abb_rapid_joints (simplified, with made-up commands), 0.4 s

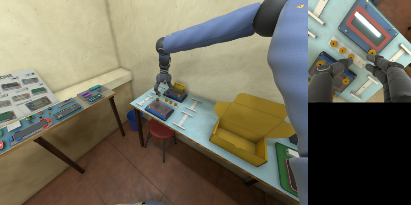R joints 116 11 -121 88 -66 27 69, 830 22 102, -1 0 -100, -10 100 0, 35, tips 0 -29 177, 15 28 178, -15 28 178. Torso joints 556. Base. Camera 142 7 581, 76 9 -64, 12 -99 0
MoveAbsJ [116.4,11.1,-120.6,87.6,-66.4,26.8,69.4], v10, fine, tool0;
g_MoveTo 34.9;
Set_thumb [0.0,-29.5,176.9];
Set_index [15.2,27.8,177.7];
Set_middle [-15.2,28.1,178.0];
Set_torso [555.9];
Set_base [0.0,0.0,0.0];

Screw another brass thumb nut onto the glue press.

MoveAbsJ [119.4,10.4,-128.2,87.5,-59.1,29.9,28.5], v100, fine, tool0;
g_MoveTo 35.1;
Set_thumb [0.0,-29.6,176.9];
Set_index [15.2,27.9,177.7];
Set_middle [-15.2,27.5,177.9];
